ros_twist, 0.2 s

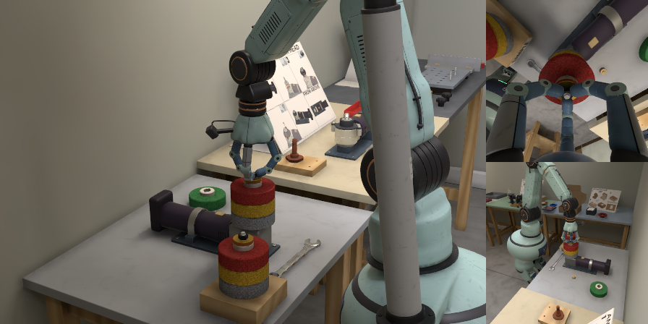R 335 -98 189, 1 0 -100, 25 -97 0, 12, tips 0 -14 131, 12 7 132, -12 8 132. Base. Camera -313 1078 747, 46 -81 -36, -87 -49 -2

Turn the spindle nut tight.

twist: {linear: {x: 0.000, y: 0.000, z: -0.005}, angular: {x: 0.03, y: 0.04, z: -2.05}}
gripper: {position: 0.000}
thumb: {thumb_x: 0.000, thumb_y: 0.000, thumb_z: 0.000}
index: {index_x: 0.000, index_y: 0.000, index_z: 0.000}
middle: {middle_x: 0.000, middle_y: 0.000, middle_z: 0.000}
cmd_vel: {linear: {x: 0.000, y: 0.000}, angular: {z: 0.00}}
